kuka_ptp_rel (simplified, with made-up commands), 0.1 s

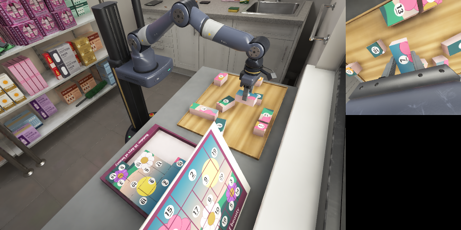R joints 3 67 34 0 78 2, 709 -31 101, 0 -1 -100, -7 -100 1, 42. Torso joints 556. Base. Camera 845 -746 653, -46 56 -69, 83 56 -10

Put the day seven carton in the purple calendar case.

PTP_REL {A1 2.08, A2 -2.99, A3 5.49, A4 0.36, A5 -2.34, A6 3.38}
GRIP(32.5)
